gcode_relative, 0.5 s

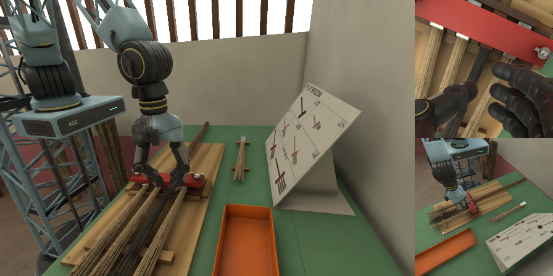R 598 -183 91, 0 0 -100, 91 42 0, 14, tips 0 -20 175, 30 17 178, 0 18 178, -30 17 178. Base. Camera 843 -561 377, -29 87 -39, 95 29 -6

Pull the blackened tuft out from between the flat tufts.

G91 G1 X-9.9 Y-11.9 Z-48.0 A0.3 B0.1 C-14.9 S13.8
